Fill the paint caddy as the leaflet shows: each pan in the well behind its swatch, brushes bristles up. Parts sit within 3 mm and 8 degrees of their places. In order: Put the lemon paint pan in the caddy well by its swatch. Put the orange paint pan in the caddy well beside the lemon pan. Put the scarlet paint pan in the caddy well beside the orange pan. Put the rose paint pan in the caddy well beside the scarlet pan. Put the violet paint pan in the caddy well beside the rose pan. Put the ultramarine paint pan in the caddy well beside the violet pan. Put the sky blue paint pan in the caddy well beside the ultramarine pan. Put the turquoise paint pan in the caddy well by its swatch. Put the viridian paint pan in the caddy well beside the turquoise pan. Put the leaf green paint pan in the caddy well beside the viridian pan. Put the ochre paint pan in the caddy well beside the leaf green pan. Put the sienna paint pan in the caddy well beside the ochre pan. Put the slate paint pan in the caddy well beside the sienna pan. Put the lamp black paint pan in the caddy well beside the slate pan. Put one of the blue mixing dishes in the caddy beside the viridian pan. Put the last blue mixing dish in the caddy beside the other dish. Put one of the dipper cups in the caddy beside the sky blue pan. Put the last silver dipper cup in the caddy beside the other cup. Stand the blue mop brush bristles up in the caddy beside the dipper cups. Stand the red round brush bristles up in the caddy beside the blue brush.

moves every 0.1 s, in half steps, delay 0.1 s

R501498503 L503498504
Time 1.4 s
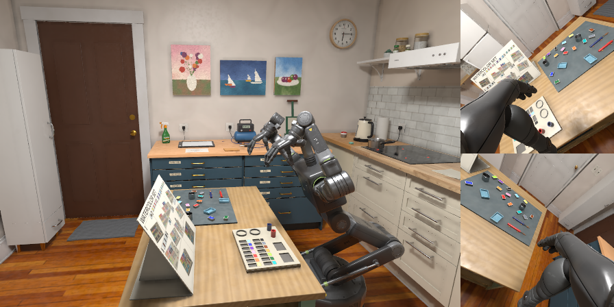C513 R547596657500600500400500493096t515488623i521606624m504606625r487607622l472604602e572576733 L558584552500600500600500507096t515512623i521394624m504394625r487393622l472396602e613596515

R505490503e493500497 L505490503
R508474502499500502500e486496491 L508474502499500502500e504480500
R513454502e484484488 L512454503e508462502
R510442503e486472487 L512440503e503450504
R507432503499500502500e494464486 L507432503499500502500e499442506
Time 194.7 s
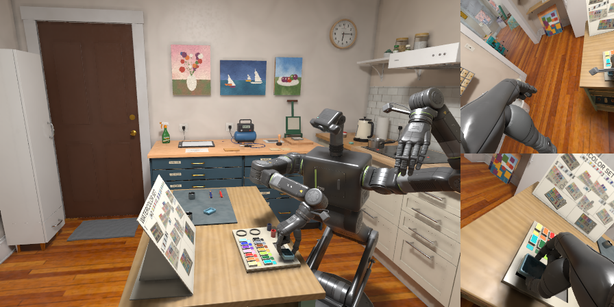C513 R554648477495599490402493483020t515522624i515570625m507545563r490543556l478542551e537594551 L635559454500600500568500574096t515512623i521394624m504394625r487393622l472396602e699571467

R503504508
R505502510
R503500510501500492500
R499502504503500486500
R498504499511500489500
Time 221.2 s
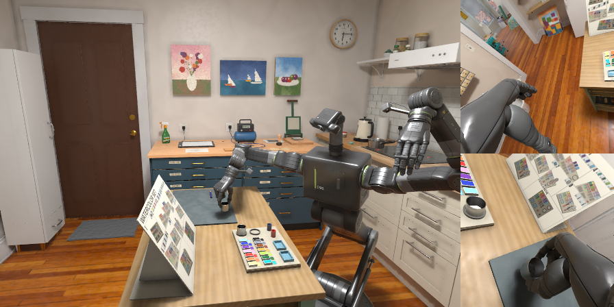C513 R497639561500600500428500430020t515522624i515569625m507545563r490542556l478542551e521596659 L634559454500600500568500574096t515512623i521394624m504394625r487393622l472396602e700571467

R578498408
R578498408e464452392
R578498408e471452380
R578496408e478454378
R575500411e488462375
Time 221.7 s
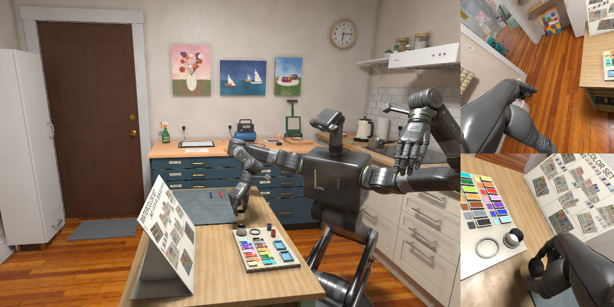C513 R515639539500600500428500431020t515522624i515569625m507545563r490542556l478542551e511584635 L634559454500600500568500574096t515512623i521394624m504394625r487393622l472396602e700571467

R573504416
R560514433
R537522459
R518524481
R506514496
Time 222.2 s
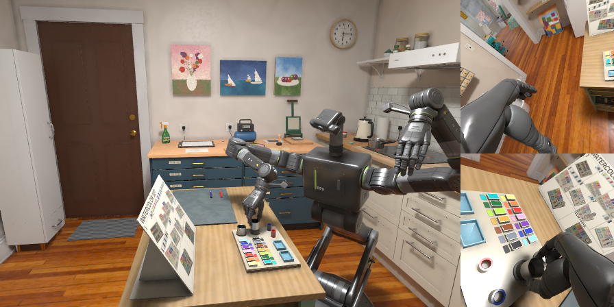C513 R529642523500600500428500431020t515522624i515569625m507545563r490542556l478542551e510579610 L635559454500600500568500574096t515512623i521394624m504394625r487393622l472396602e699571467

hold
hold
hold
R499502504
R499504504496498499500
R499506504
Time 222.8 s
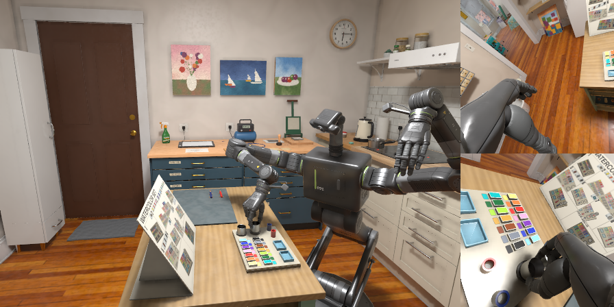C513 R529644522500600500428500430020t515522624i515569625m507545563r490542556l478542551e510580609 L635559454500600500568500574096t515512623i521394624m504394625r487393622l472396602e699571467

R500506504498500499500
R501506503
R501506503
hold
hold
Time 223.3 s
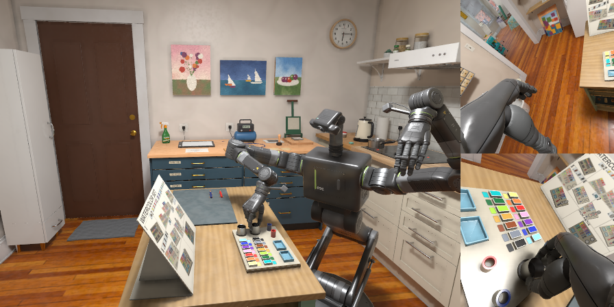C513 R529646522501600499428500430020t515522624i515569625m507545563r490542556l478542551e509581610 L635559454500600500568500574096t515512623i521394624m504394625r487393622l472396602e699571467

hold
Rt502510498i501490498r500501500
Rt500503500i500497500r500501500
Rt500499500i500501500r500499500
Ri500501500r500499500
Rt500498500i501502500
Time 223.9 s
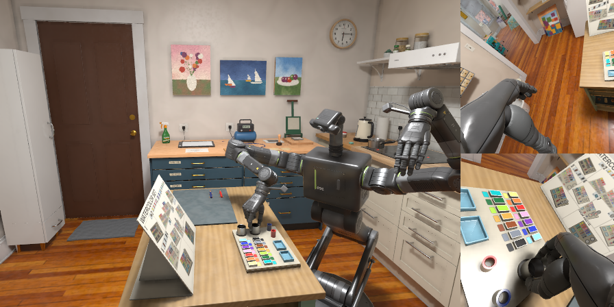C513 R529646523501600499428500430022t515521624i515571625m507545563r490542556l478542551e509581610 L635559454500600500568500574096t515512623i521394624m504394625r487393622l472396602e699571467

R500496500t500498500i500502500
R500492500t500494500i500506500m500500502r500500501l500499501
R501484503t500495500i500506500m500499506r500498503
R500456504i500505500r500499506l500499504e503478508
R500424504m500500506l501499503e510464514
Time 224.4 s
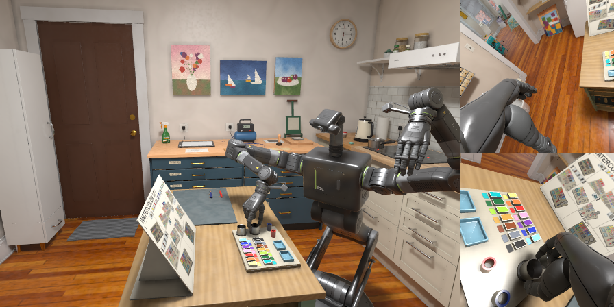C513 R529644522501600499428500430030t515515624i515577625m507544567r490541558l478541552e509581610 L634559454500600500568500574096t515512623i521394624m504394625r487393622l472396602e699571467

R497394507m500500506r500500503l501499506e515448523
R498382512r500500502
R493376519r500500502l500499504
R493380525500502500500l500500502
R486382536m500500501r500500502
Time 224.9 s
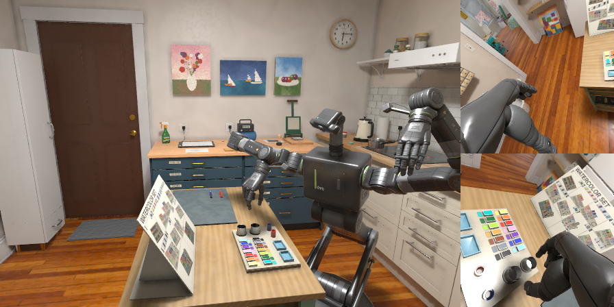C513 R528619525501600498428499430032t515514624i515579625m507544574r490541564l478539559e512571615 L635559454500600500568500574096t515512623i521394624m504394625r487393622l472396602e700571467

R485386544500502500500r500500502e518468543
R480394559502504501500e518474554
R477402571e516484560
R471418587503504499500e512502569
R467434597501506498500
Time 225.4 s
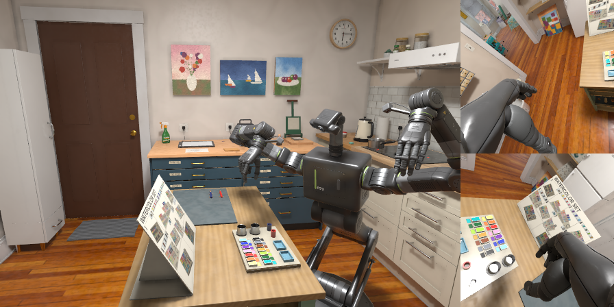C513 R524594537500600499427499432032t515514624i515579625m507544574r490541566l478539559e516565627 L635559454500600500568500574096t515512623i521394624m504394625r487393622l472396602e699571467

R463456608500506500500
R460474611502506501500
R460488615502506501500
R460494617502506501500
R460496617502506501500
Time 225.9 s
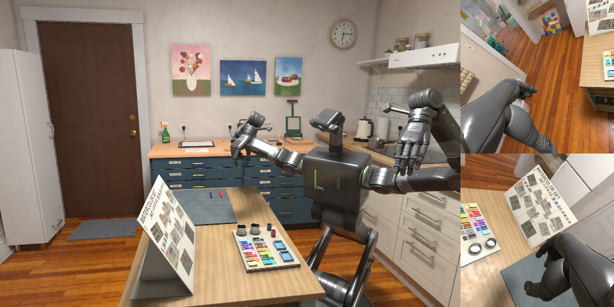C513 R515587563501600499423500436032t515514624i515579625m507544574r490541566l478539559e518573646 L634559454500600500568500574096t515512623i521394624m504394625r487393622l472396602e700571467

R460498615502506501500
R462498610502506501500
R466500600502506501500
R474500580502506501500
R484502554
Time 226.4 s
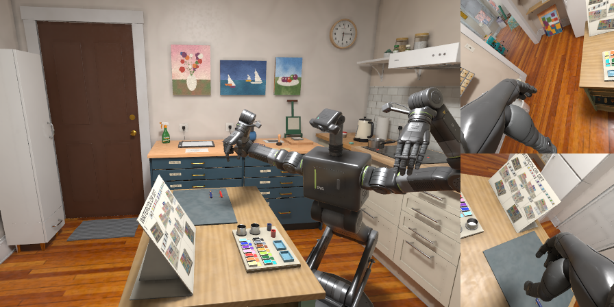C513 R505587588500600499420500440032t515514624i515579625m507544574r490541566l478539559e523589662 L634559454500600500568500574096t515512623i521394624m504394625r487393622l472396602e700571467

R493502525
hold
R500500500
hold
hold
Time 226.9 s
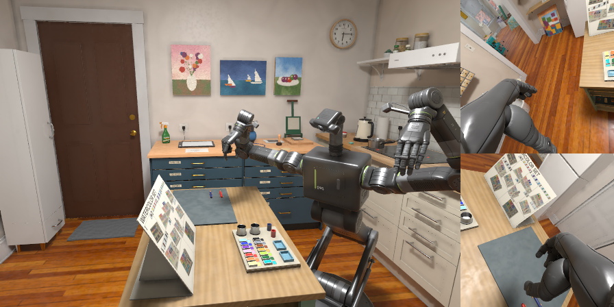C513 R504587593500600500420500441032t515514624i515579625m507544574r490541566l478539559e525593665 L634559454500600500568500574096t515512623i521394624m504394625r487393622l472396602e700571467

hold
hold
R503498499
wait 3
B500500499
B498497492
B494492478
B489486461
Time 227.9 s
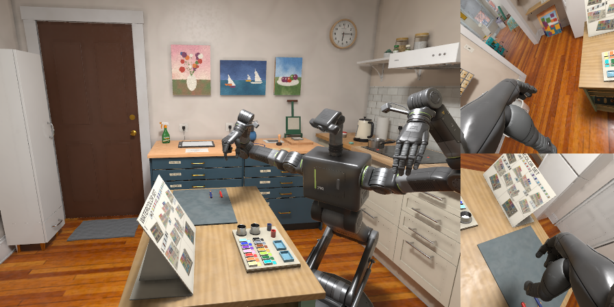C513 R504587595500600500419500442032t515514624i515579625m507544574r490541566l478539559e525593666 L633559454500600500569500573096t515512623i521394624m504394625r487393622l472396602e699571467

B485481446
B482478436
B480476429
B479475425
B479475427
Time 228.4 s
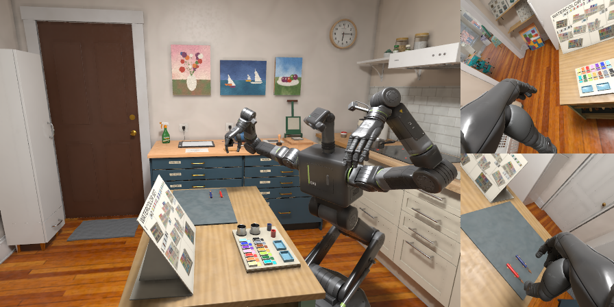C513 R507587638500600500408500460032t515514624i515579625m507544574r490541566l478539559e541593699 L603559474500600500582500557096t515512623i521394624m504394625r487393622l472396602e673571471

B481477433
B483480442
B487484454
B492489469
B497495485
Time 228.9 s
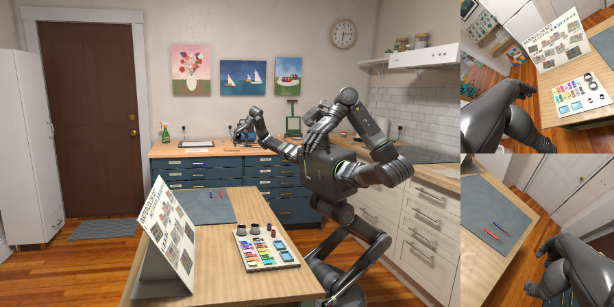C513 R520587679500600499402500480032t515514624i515579625m507544574r490541566l478539559e567593733 L579559498500600500592500538096t515512623i521394624m504394625r487393622l472396602e645571481

B499497490
B498492481
B497485464
B496479449
B494474437
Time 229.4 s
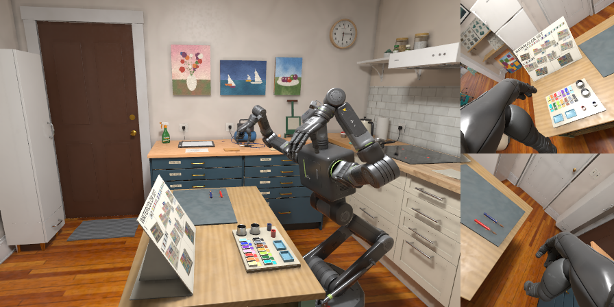C513 R525587692500600501401500488032t515514624i515579625m507544574r490541566l478539559e576593743 L569559506500600501595500530096t515512623i521394624m504394625r487393622l472396602e634571485

B493470429
R502498501500500500500 B492469426
B492469425
B493472430
B494475438
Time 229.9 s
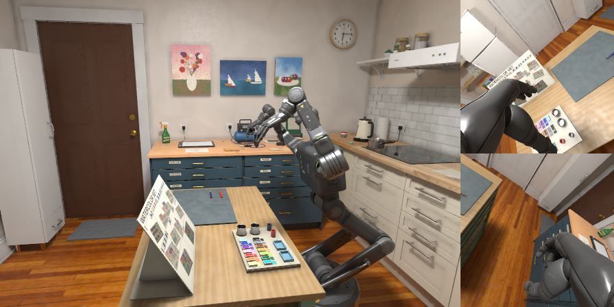C513 R546587736500600500401500514032t515514624i515579625m507544574r490541566l478539559e608593770 L542559545500600500600500505096t515512623i521394624m504394625r487393622l472396602e601571506

B496480450
R502496495 B497486466
B499492481
hold
hold
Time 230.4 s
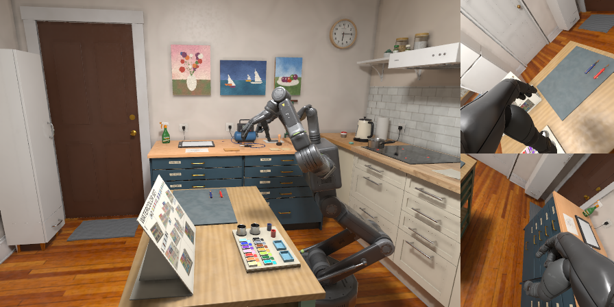C513 R562587756500600500404500527032t515514624i515579625m507544574r490541566l478539559e631593783 L533559568500600500600500492096t515512623i521394624m504394625r487393622l472396602e583571523

hold
hold
hold
hold
hold
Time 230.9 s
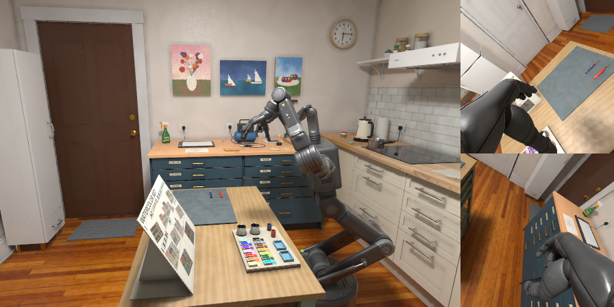C513 R562587756500600500404500527032t515514624i515579625m507544574r490541566l478539559e631593783 L532559567500600500600500492096t515512623i521394624m504394625r487393622l472396602e583571523

hold
E503500
E517500
E544500
E577500
E610500
E636500
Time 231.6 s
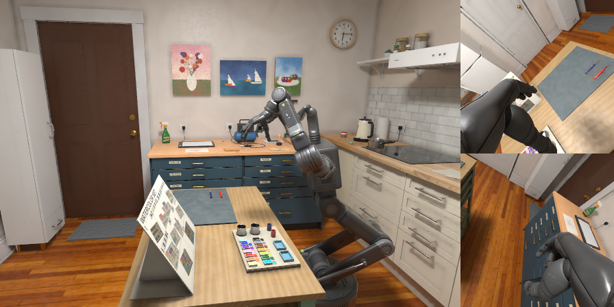C513 R562587756500600500404500527032t515514624i515579625m507544574r490541566l478539559e631593783 L532559567500600500600500492096t515512623i521394624m504394625r487393622l472396602e583571524

E651500
E656500
E650500
E632500
E604500
